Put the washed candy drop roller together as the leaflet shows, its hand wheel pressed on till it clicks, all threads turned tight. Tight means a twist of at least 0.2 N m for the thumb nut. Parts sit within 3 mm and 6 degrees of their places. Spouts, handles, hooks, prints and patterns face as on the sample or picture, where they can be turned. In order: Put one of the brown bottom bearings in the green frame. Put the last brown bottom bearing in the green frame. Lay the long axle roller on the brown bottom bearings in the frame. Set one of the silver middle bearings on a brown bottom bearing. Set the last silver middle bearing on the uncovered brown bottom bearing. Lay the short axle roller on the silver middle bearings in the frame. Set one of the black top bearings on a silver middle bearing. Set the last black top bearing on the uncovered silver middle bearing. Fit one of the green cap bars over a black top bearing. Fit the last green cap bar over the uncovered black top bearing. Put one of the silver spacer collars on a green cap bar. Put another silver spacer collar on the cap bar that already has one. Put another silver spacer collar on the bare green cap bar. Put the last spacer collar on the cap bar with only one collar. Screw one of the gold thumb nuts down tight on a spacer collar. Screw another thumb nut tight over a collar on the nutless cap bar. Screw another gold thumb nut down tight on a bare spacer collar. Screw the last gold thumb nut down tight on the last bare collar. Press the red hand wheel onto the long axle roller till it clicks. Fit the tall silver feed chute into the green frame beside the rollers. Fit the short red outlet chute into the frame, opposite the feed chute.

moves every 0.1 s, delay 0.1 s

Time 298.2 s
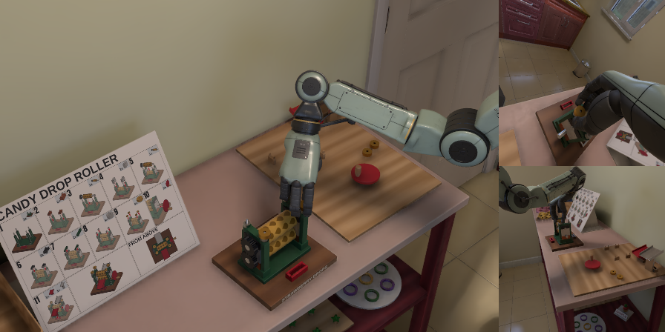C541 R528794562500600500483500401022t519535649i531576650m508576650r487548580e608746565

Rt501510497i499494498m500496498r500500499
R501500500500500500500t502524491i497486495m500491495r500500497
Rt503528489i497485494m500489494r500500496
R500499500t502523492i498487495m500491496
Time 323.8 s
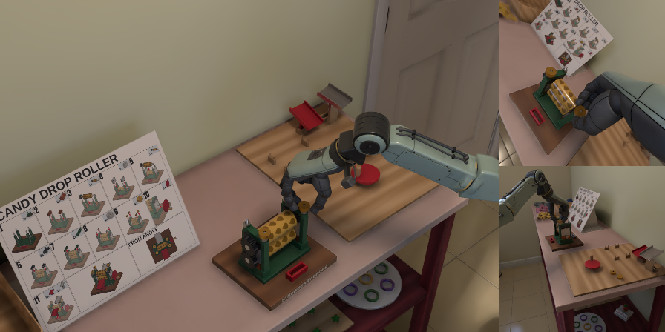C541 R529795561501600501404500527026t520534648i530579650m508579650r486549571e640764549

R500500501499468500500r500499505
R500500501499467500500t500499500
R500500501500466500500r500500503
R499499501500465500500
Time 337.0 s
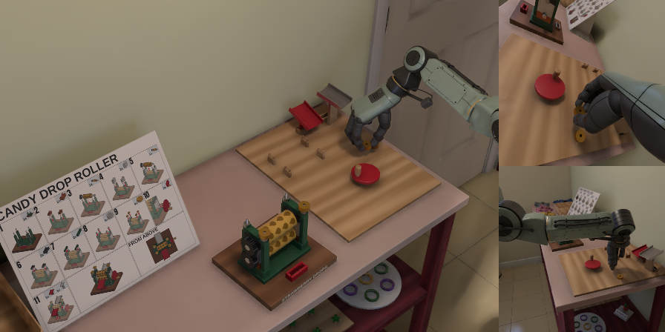C541 R574819648500600500403500476015t519539648i531575650m508573649r487550570e644757585

R473480464499478500500
R472480464499477500500
R472481464499477500500r500501499
R472481464499478500500
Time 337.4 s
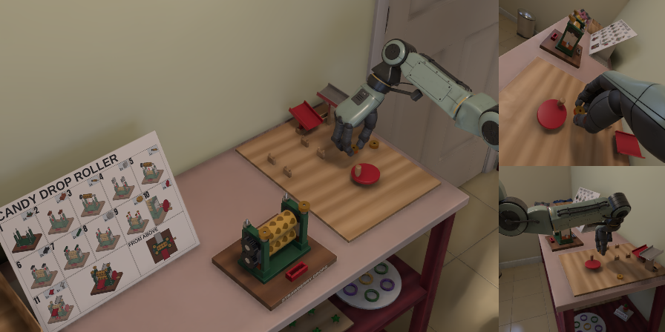C541 R562811631500600500417500444015t519539648i531575650m508573649r486551568e637755585

R472481463499477500500
R472482464500477500500
R472483464499477500500
R472483463499478500500
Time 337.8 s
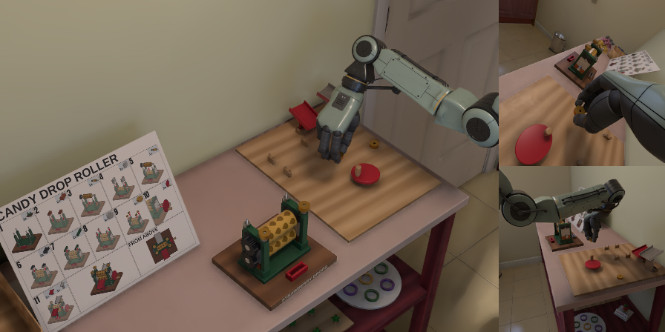C541 R549803615500600500442500419015t519539648i531575650m508573649r486552568e626750584

R472482464499478500500
R473481464499477500500
R473481464499477500500
R473481463499478500500
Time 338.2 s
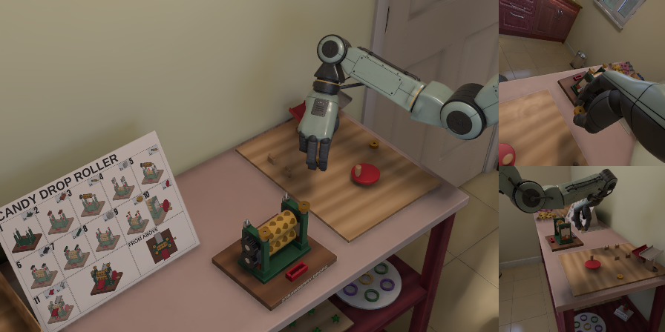C541 R537795599500600500473500404015t519539648i531575650m508573649r486552568e612743582

R472481464500478500500
R473481464500478500500
R475485466499480500500
R477491469499482500500
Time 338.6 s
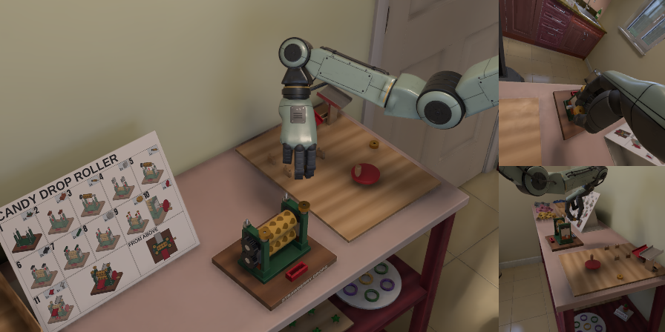C541 R525787582501600500506500400015t519539648i531575650m508573649r486552568e596732577

R480496473500483501500
R483500478500486501500
R489507487500492500500
R495511494500496500500
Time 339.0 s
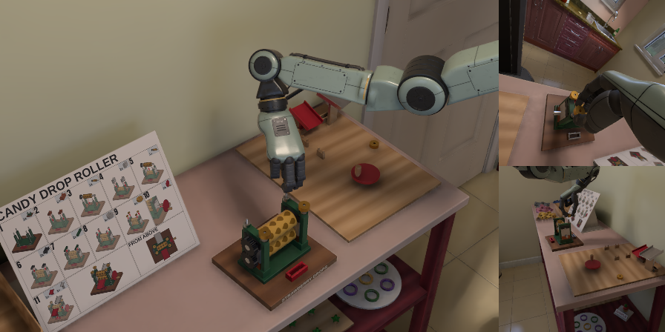C541 R518788573501600500527500404015t519539648i531575650m508573649r486552568e585719573

R499508499
R500502500m500484493
hold
hold
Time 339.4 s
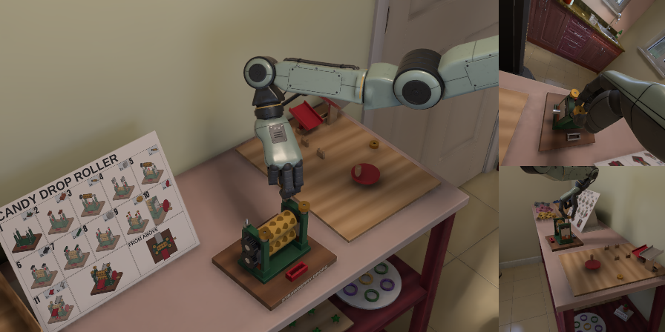C541 R518790572500600500528500404016t519539648i531575650m509574649r486552568e584718573

hold
hold
hold
R500502500
R500504499
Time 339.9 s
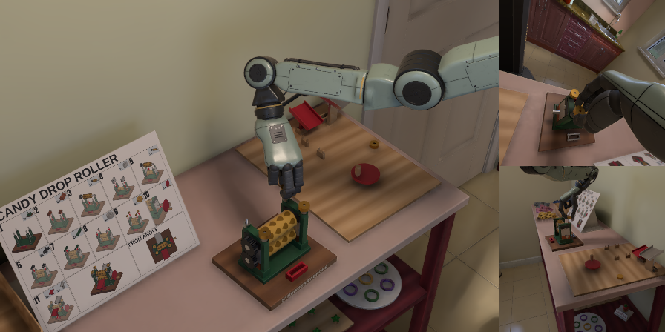C541 R518790572500600500528500404016t519539648i531575650m509574649r486552568e584718573

R500505499499500501500
R500505500
R501503501500500500500
hold
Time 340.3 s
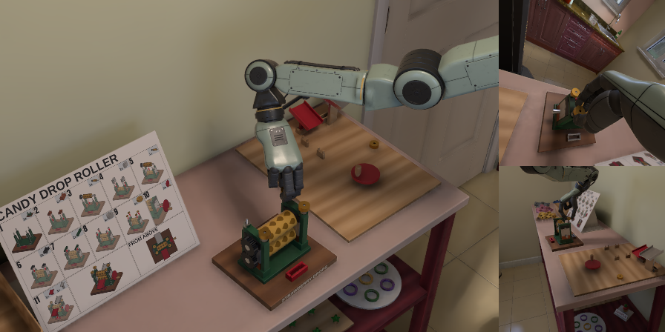C541 R518792572500600499528499404016t519539648i531575650m509574649r486552568e584718573

hold
R500502500
R500504500500501500500t504534485i497481493m498485493
R500503500500507500500t503529488i498484494m498487494
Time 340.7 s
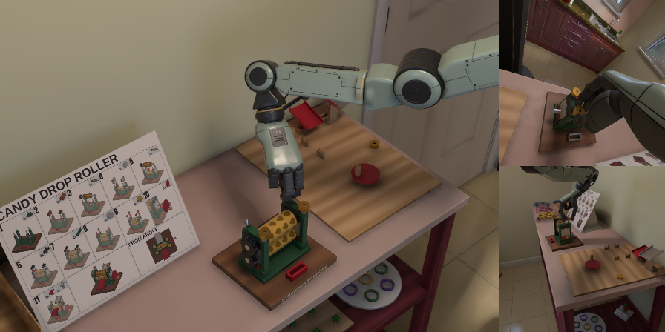C541 R518793572500600499528500404016t519539648i531575650m509574649r486552568e584717574

R501501500500514500500t503526490i498486495m499489495
R501501500500519500500t503523491m500490496
R501501500500522500500t504522493i497487496m501491497
R501501500500525500500t504521493
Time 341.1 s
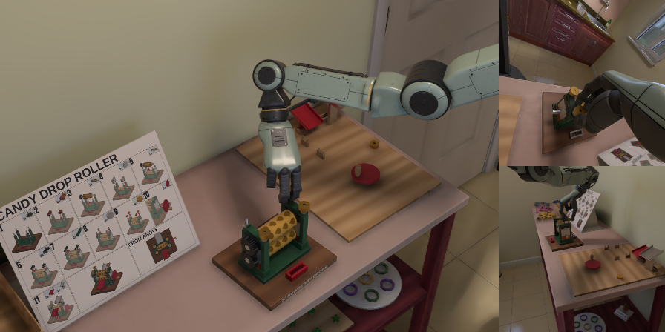C541 R518793572500600500505500400015t518539648i532575649m507573649r486552568e593730573

R501501500500528500500t505522493
R501501500500531500500
R501501500500534500500t505521493i497488496m499492497
R502501500500536500500
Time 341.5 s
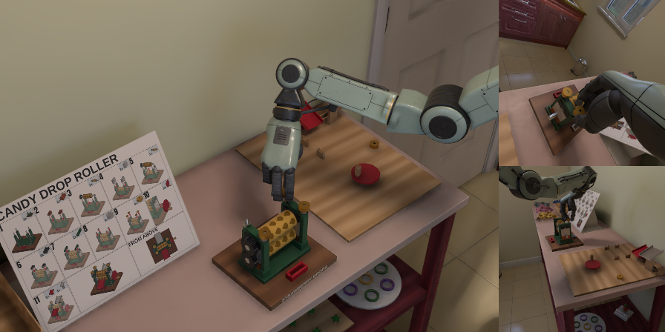C541 R518793572500600500462500408016t518539648i532575650m508573649r486552568e606744570

R502501499500537500500
R501501499500537500500t504522493i497487496
R501501499500536500500t504523492i497486495m500491496
R501501499501536500500
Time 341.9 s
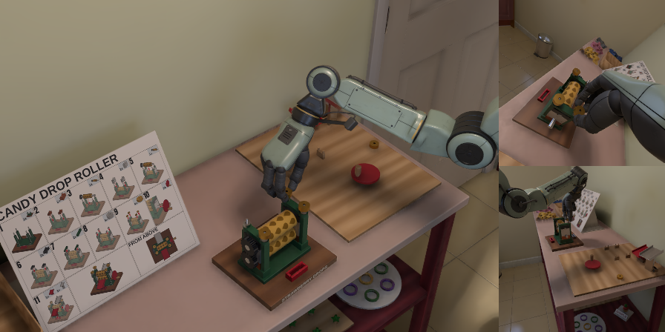C541 R519793572500600499418500442016t518539648i531575650m507573649r486552568e620755563

R500501499501536500500
R500501498500535500500t505524492i497485495
R500501499500534500500t505525491
R500501499501534500500
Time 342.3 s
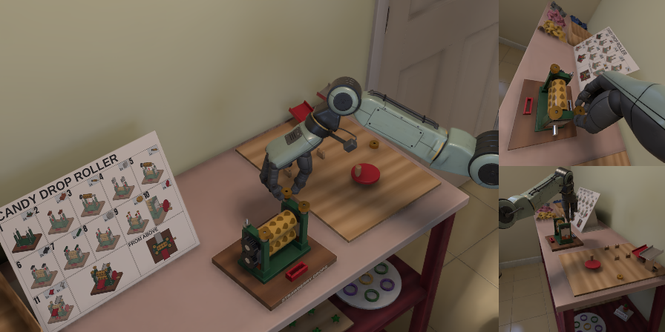C541 R519793572501600499400500493015t518539648i531575650m507573649r486552568e628760556

R500501498501534500500
R500501498501533500500
R499501499501533500500
R499501499500534500500
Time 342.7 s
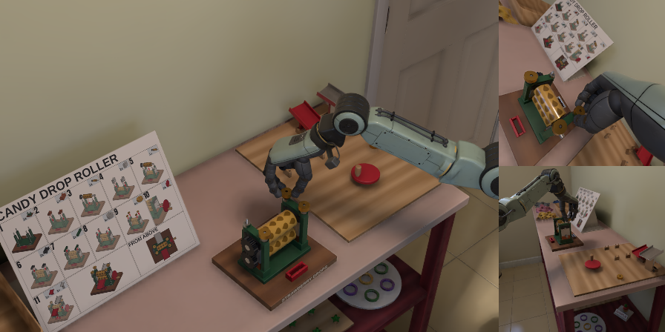C541 R519793572500600499410500543015t518539648i531575650m507573649r486552568e629760550

R499501499500535500500
R499501499501536499500
R498501499501536499500
R498501499500536499500
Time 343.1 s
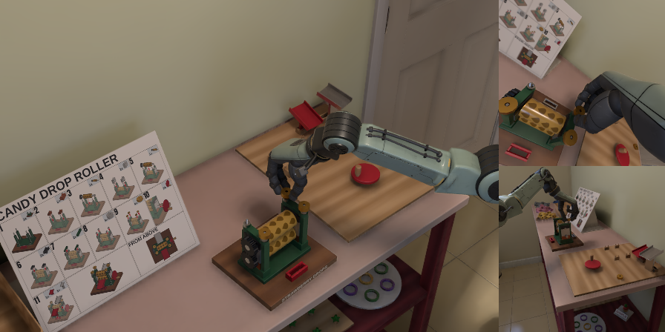C541 R519793571499600499445500583015t518539648i531575650m507573649r486552568e621757546

R498500499500534499500t504517495i498490497m501494498
R498500499500526499500t501504499i500498499m500499499
R499500500500515499500t500499500i500501500m499500500
R499500500500500499500m499500500
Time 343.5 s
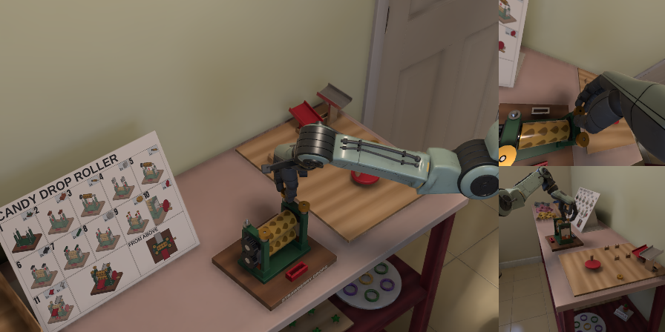C541 R519793571500600499485501599017t517538648i531575650m507574649r486552568e612751544

R499500500500486500500t501500500i500501500m500501500
R500501500500474500500t501500500i500501500
R501501500500467500500t501498500i500503500m501502500
R501500501500464501500m501502499
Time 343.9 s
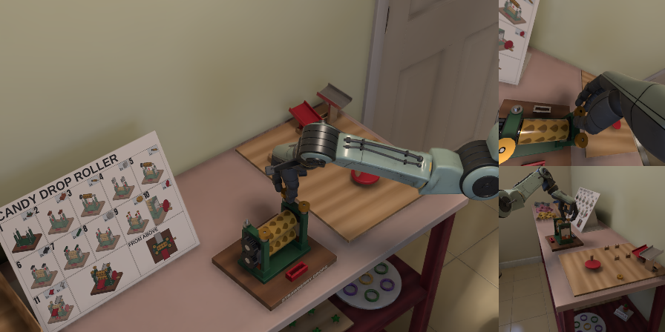C541 R518794571501600500460501591021t518536648i531577650m506576649r486552568e620756546

R500500500500464501500t500498499
R501500501500465500500t500499500i500499500
R501500501499466500500i500499500m500500501r500499503
R500500501499467501500m500501501r500498506
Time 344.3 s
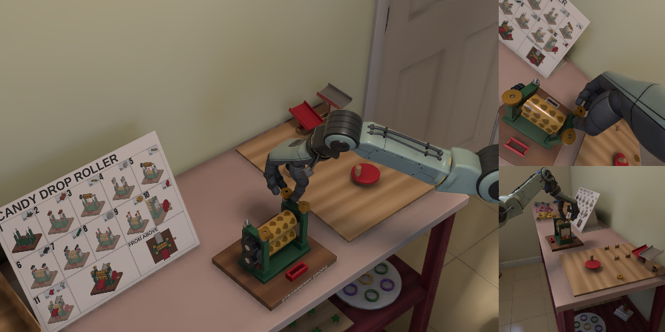C541 R519793571501600500418501557025t518534648i531578650m507577648r486552568e628760550

R500500501499467501500t501499500i500501500r500499506
R500500501499467501500r500499506
R500500501499467500500m501501500r500499505
R500500501500467500500r500499505
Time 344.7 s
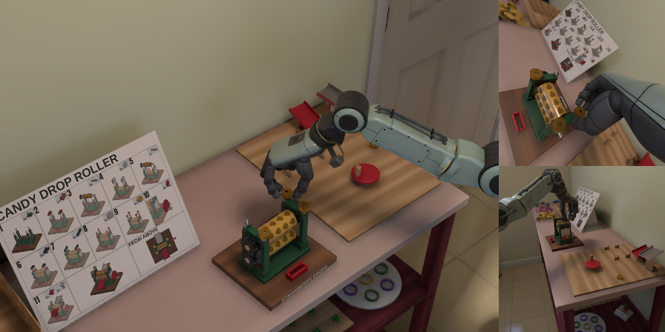C541 R519793571500600500400500509026t519533648i531579650m507578649r487550575e629760555

R500500501499467500500r500499503
R500501501499466500500
R499500501499464500500
R499500501499464500500
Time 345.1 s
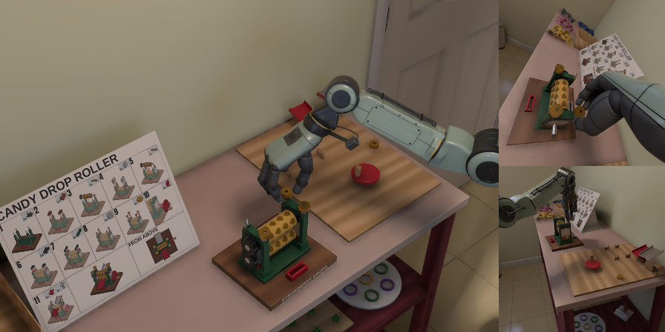C541 R519794572500600500410500457027t519533648i531579650m508579649r487548579e621755562

R500500501500464499500
R500500501500464499500
R499499500499464500500
R499499500499465500500
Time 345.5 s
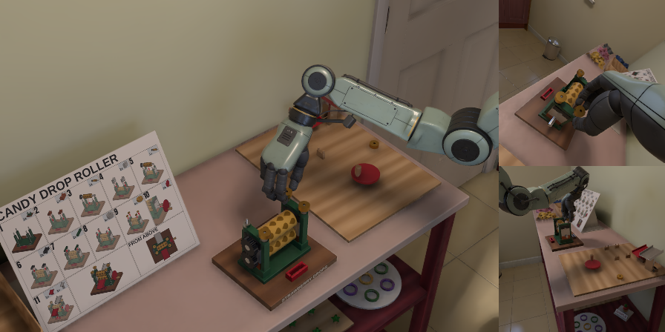C541 R518794572499600500452499412027t519533648i531579650m508579649r487548579e608745569

R500499500500466499500
R500499500500468499500
R499499500500472500500
R500499500500474500500t500499500
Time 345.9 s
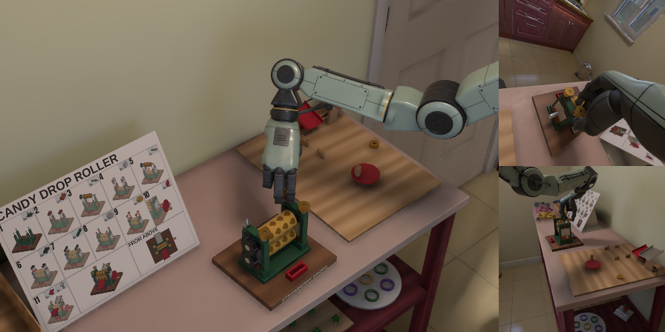C541 R518794572500600499494499400027t519533648i531579650m508579649r487548579e593731573

R500499500501477500500t500503500i500497500m500497500
R499500500501481500500t500504500i500496500m500496500
R500500500500488500500i500496500
Rt500503500i499495500m500496500
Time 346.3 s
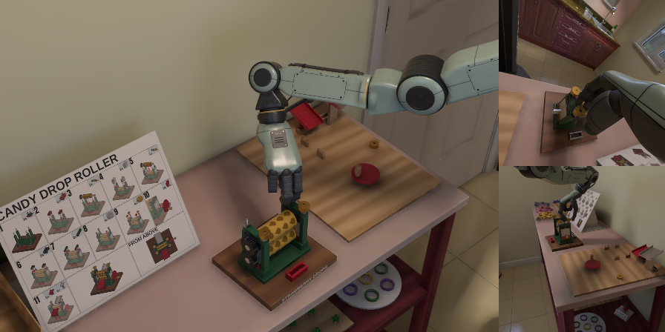C541 R518794572500600499527500404021t519536648i531577650m508576649r487548579e584717574

Rt500500501i499500500m500500501
Rt502514496i498493498m499494498r500500499
Rt503529489i498485495m499487494r500500496
Rt504536484i497481492m499483491
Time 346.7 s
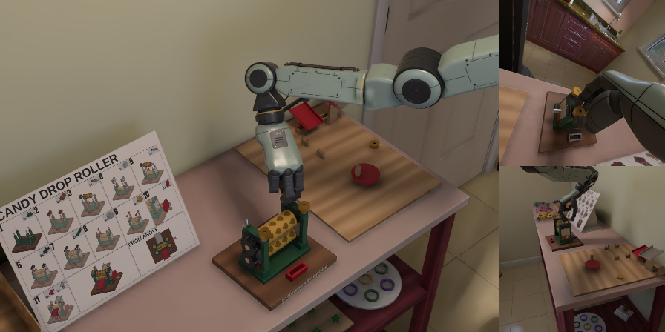C541 R518793572500600499528500404018t519538648i530576650m508575650r487548579e584717573

R500500500500501500500t504532486i497482493m499485492r500500496
R500500499500507500500t503526491i498484495m500487495r500500497
R501499499501514500500t503523492i498485496m500488496r500500497
R501499500500520500500t503526491r500501497
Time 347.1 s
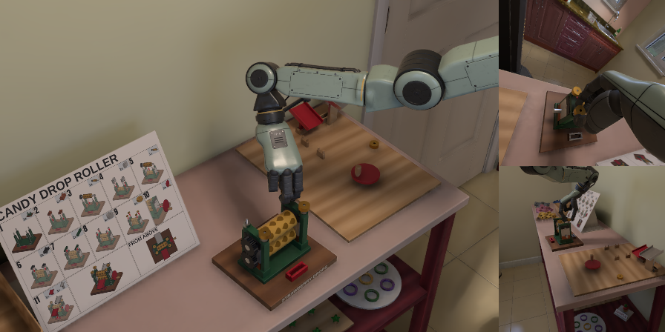C541 R518794572500600500521500402016t519539648i531575650m508574649r487548574e588723573

R501500500500523500500t503524492i497487496r500501497
R501500500500525500500t503521493i498489496m500490496r500501497
R501500500500528500500r500501497
R501500500500531500500t503516495i498491497m500492497
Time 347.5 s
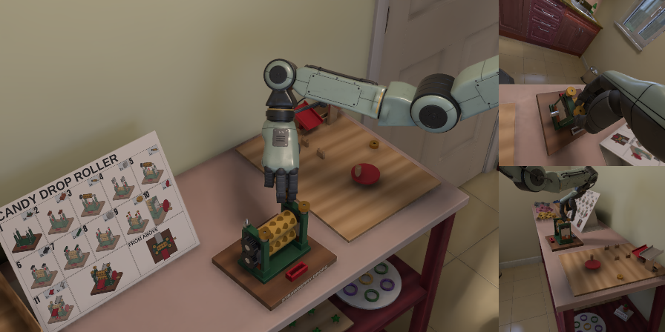C541 R518794572500600500484500401016t518538648i531574650m508574650r487550570e600737572

R501500500500534500500t503518494i498490497r500501498
R501500500500535500500t503520494i498489497m499490496r500502499
R501500499500536500500t503522493
R501500499500536500500i498488496m499489495
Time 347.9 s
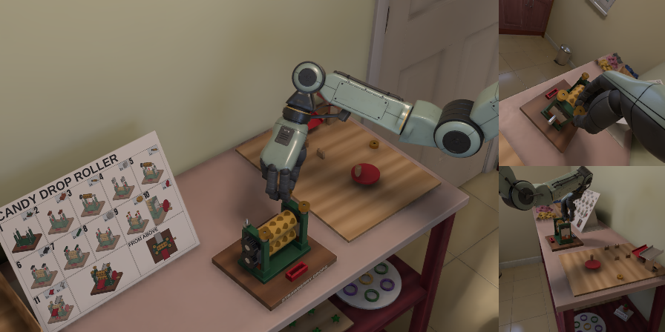C541 R518794572501600500436500423017t519538648i531574650m508574650r487552567e614750566

R501500499501536500500
R501501499501536500500
R501500499501535501500t504521493i498489496m500491496
R501500499501534500500
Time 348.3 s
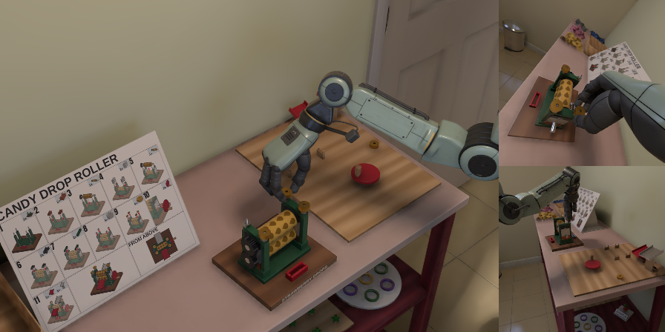C541 R519794572501600499405500468016t518538648i531574650m507573649r487552567e626758559

R500500498501534500500
R500500498501533500500t504522492m500489495
R500500498501533500500t505523492
R500500498501533500500t505523492i497488496
